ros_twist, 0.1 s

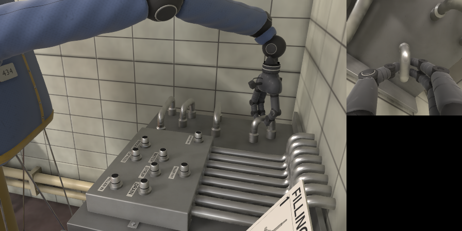R 949 204 88, 0 0 -100, -43 90 0, 17, tips 0 -19 175, 15 20 178, -15 21 178. Camera 696 -840 550, -7 91 -40, 100 8 0

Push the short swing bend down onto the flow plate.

twist: {linear: {x: -0.017, y: -0.011, z: 0.129}, angular: {x: 0.00, y: 0.00, z: 0.17}}
gripper: {position: 0.003}
thumb: {thumb_x: 0.000, thumb_y: 0.000, thumb_z: 0.000}
index: {index_x: 0.000, index_y: 0.000, index_z: 0.000}
middle: {middle_x: 0.000, middle_y: 0.000, middle_z: 0.000}
